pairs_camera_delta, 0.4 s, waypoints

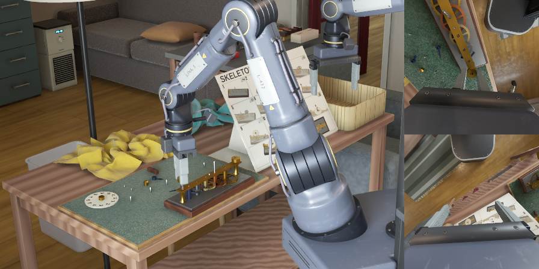R 362 -128 1846, 4 93 37, -96 14 -25, 110. L -51 106 1695, 4 93 37, 36 34 -87, 23. Base. Camera 1632, -4 -93 -37

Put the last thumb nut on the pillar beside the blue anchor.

R: position x=+0 y=-1 z=+0 rotation rx=+0.0 ry=+0.0 rz=+0.1 | L: position x=+0 y=+7 z=+3 rotation rx=+0.0 ry=+0.1 rz=+0.1 grip=-23 | base forward=+0 left=+0 turn_left=+0.0
